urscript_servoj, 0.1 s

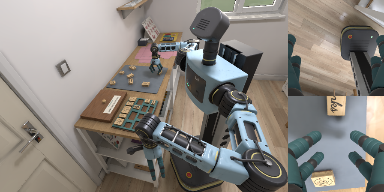R joints 101 136 -100 118 -98 91 24, 179 -562 77, 0 1 -100, -75 67 0, 40, tips 19 -28 131, 19 28 131, -19 28 131, -19 -28 131. L joints 100 68 -89 112 97 -98 135, 431 286 181, 0 0 -100, 0 -100 0, 112, tips 19 66 131, 19 -66 131, -19 -66 131, -19 66 131. Torso joints 664. Base. Camera 464 582 777, -9 -77 -64, -97 22 -12
servoj([1.7583, 2.3795, -1.7437, 2.0654, -1.7026, 1.5948, 0.4255]) # right
rq_move(164) # right
set_thumb([0.019, -0.028, 0.131]) # right
set_index([0.019, 0.028, 0.131]) # right
set_middle([-0.019, 0.028, 0.131]) # right
set_ring([-0.019, -0.028, 0.131]) # right
servoj([1.7396, 1.1829, -1.5461, 1.9575, 1.7010, -1.7137, 2.3561]) # left
rq_move(0) # left
set_thumb([0.019, 0.066, 0.131]) # left
set_index([0.019, -0.066, 0.131]) # left
set_middle([-0.019, -0.066, 0.131]) # left
set_ring([-0.019, 0.066, 0.131]) # left
set_torso([0.664])
set_base([0.000, 0.000, 0.0000])

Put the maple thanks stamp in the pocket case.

servoj([1.7441, 2.4296, -1.7192, 1.9414, -1.7096, 1.5890, 0.2674]) # right
set_middle([-0.019, 0.029, 0.131]) # right
servoj([1.7388, 1.1831, -1.5469, 1.9581, 1.6997, -1.7128, 2.3563]) # left
set_base([0.000, 0.000, -0.0002])
